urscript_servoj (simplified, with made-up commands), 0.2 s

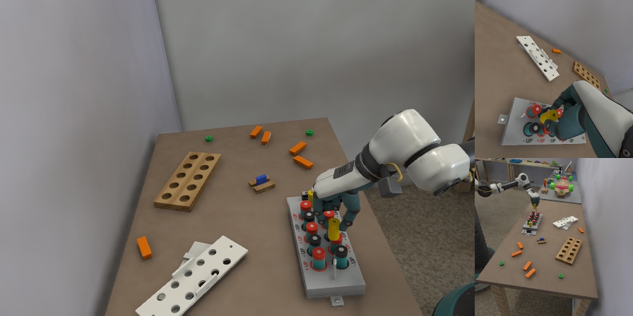R joints 48 -8 58 -35 -83 53, 647 -240 142, -1 0 -100, 63 -78 -1, 7, tips 15 30 124, 16 60 125, 7 45 63, -10 42 56, -22 42 51. Torso joints 376. Base. Camera 1044 154 667, -39 -74 -55, -85 52 -10
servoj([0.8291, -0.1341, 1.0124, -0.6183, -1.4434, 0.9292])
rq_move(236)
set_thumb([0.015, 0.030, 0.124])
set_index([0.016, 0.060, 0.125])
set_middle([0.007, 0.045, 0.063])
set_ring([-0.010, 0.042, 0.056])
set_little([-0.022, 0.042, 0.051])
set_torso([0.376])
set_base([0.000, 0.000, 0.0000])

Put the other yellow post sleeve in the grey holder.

servoj([0.8838, -0.1690, 0.8880, -0.6205, -1.3526, 0.9184])
rq_move(255)
set_thumb([0.016, 0.044, 0.120])
set_index([0.017, 0.046, 0.120])
set_little([-0.021, 0.041, 0.051])
set_base([0.000, 0.000, -0.0001])
